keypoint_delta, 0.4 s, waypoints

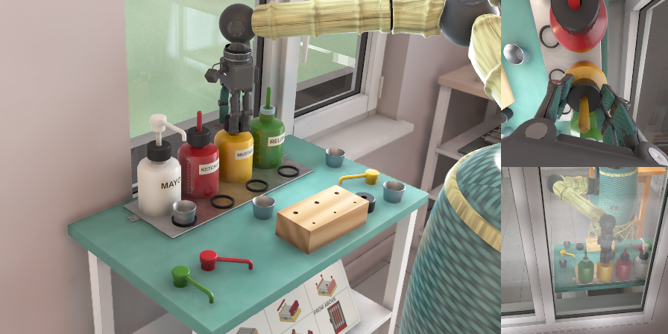R -9 600 1392, 0 100 0, -41 0 91, 48. Camera 751, 2 46 89, 100 -5 0

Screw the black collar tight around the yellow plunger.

R500500501447500504553501494
